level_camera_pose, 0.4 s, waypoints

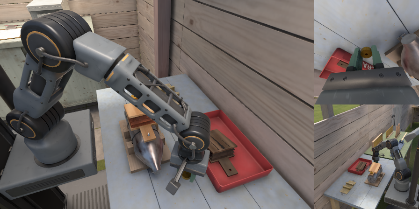R 85 495 266, 0 100 0, -93 0 35, 27. Camera 564, -1 64 77, 100 1 0
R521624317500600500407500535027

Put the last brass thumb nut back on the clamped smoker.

R521615317500600500408500460000
